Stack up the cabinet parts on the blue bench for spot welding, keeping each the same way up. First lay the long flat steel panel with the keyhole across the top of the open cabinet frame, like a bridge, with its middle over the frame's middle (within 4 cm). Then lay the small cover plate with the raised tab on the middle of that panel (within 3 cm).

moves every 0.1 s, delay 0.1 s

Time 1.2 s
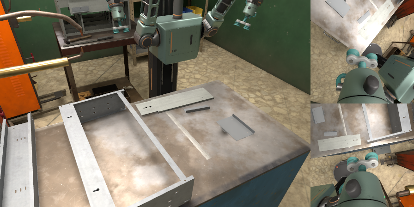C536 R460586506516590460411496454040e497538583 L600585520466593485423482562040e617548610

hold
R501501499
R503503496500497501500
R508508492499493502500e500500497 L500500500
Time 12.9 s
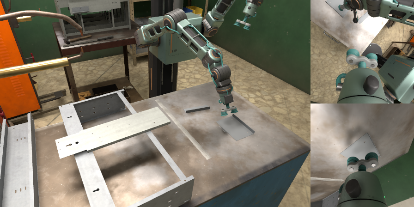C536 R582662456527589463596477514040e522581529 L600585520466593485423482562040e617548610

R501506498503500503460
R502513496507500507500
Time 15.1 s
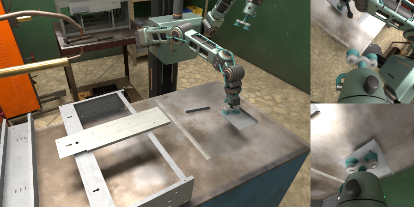C536 R583660454509598481599493510000e532595528 L600585520466593485423482562040e617548610

R469486490
R460482488
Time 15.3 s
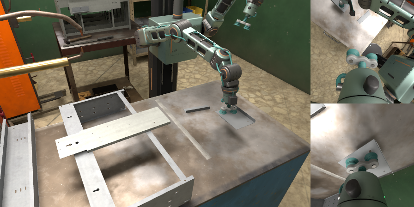C536 R579658452509598480599493510000e529592527 L600585520466593485424482562040e617548610

R455479486
R453479486
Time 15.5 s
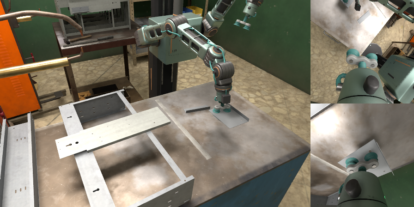C536 R569654450509598480599493511000e524587527 L600585520466593485424482562040e617548610

R452480485
R451480485
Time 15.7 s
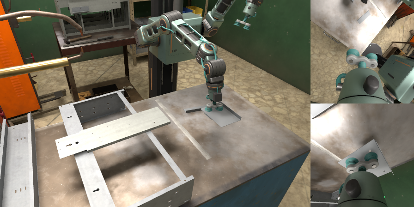C536 R559650447509598480599493511000e517582526 L600585520466593485424482562040e617548610

R451481485499501500500
R451482485499502500500
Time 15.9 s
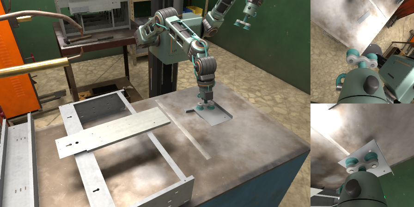C536 R549646444509598480599492511000e511578525 L600585520466593485424482562040e617548610

R451483485499505500500
R451483485499507500500
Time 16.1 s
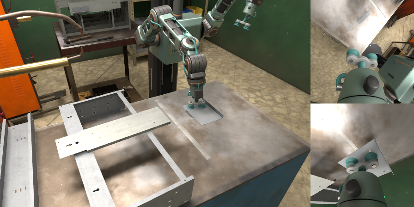C536 R538642441509598480599493509000e505575525 L600585520466593485424482562040e617548610

R450484485499509500500
R450486485499509500500
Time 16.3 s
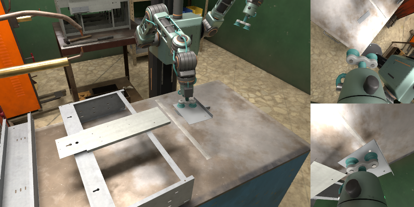C536 R528639438508598480600493503000e500574524 L600585520466593485424482562040e617548610

R450487484499509500500
R450488484499509500500
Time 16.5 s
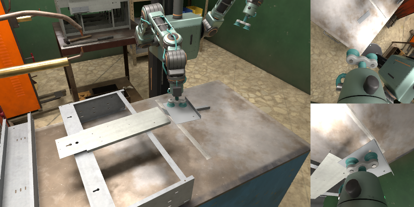C536 R517636435507598480600492496000e495573524 L600585520466593485424482562040e617548610

R449490484499509500500
R448492484498509500500
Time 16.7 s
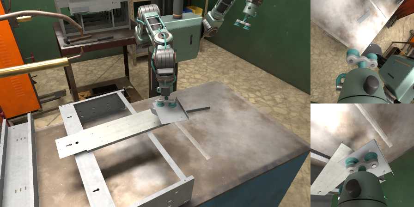C536 R506634432505598479599492489000e491574522 L600585520466593485424482562040e617548610

R449494485498509501500
R449496485499509501500
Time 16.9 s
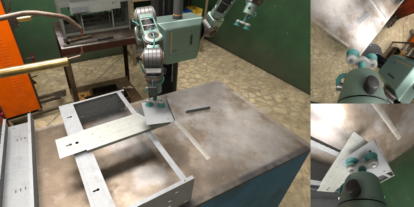C536 R495632428504598479598492483000e486575521 L600585520466593485423482562040e617548610

R449499484499509500500
R450503484499509500500
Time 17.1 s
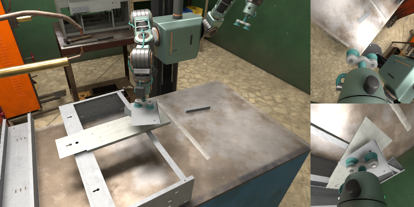C536 R484631426502598479597493476000e483578519 L600585520466593485423482562040e617548610

R454506486498508500500
R460509488498506500500
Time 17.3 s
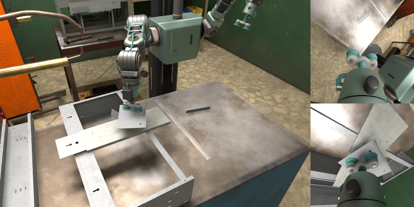C536 R474632422501598479595493470000e478583516 L600585520466593485423482562040e617548610

R470513491
R480516493499502501500
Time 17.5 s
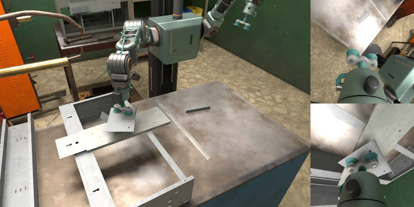C536 R466635420500598479594492466000e475588514 L600585520466593485423482562040e617548610

R489516495
R495515498
